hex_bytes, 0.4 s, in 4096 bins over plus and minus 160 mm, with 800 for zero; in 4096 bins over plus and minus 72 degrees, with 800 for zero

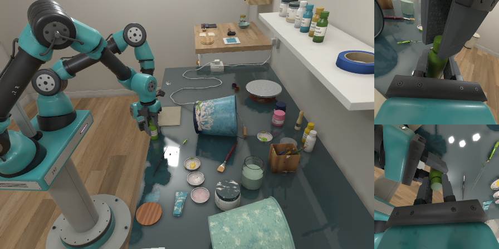R -202 631 885, 0 100 0, 94 0 -33, 24. L -202 680 883, 51 6 -86, -86 -1 -51, 34. Camera 1490, -4 60 80, 100 6 0

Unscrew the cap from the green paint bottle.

8008008008067FD3D5D0F800800800800800800AFE
